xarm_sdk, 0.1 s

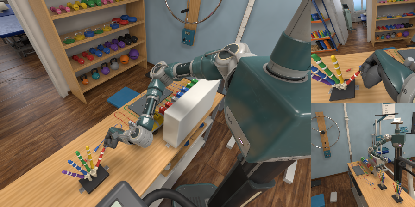R 550 -152 935, 64 19 -75, 38 -92 9, 0, tips 21 45 80, 18 48 124, 6 44 75, -10 40 66, -22 39 60. Base. Camera 340 265 1577, -4 -73 -68, -100 6 -1
arm.set_servo_cartesian([549.7, -152.5, 935.3, 172.8, -41.2, 27.3])
arm.set_gripper_position(0)
arm.move_thumb(21.2, 44.7, 80.4)
arm.move_index(17.5, 48.0, 124.1)
arm.move_middle(6.1, 43.8, 74.7)
arm.move_ring(-9.9, 39.9, 66.1)
arm.move_little(-22.1, 39.0, 59.8)
base.move(0.0, 0.0, 0.0)

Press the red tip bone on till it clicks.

arm.set_servo_cartesian([549.5, -152.8, 934.0, 171.5, -41.8, 27.4])
arm.move_thumb(21.5, 44.7, 80.6)
arm.move_index(17.5, 48.1, 124.2)
arm.move_middle(6.0, 43.5, 74.9)
arm.move_ring(-9.9, 39.9, 66.0)
arm.move_little(-21.9, 39.2, 60.1)
base.move(-0.2, -0.1, 0.0)
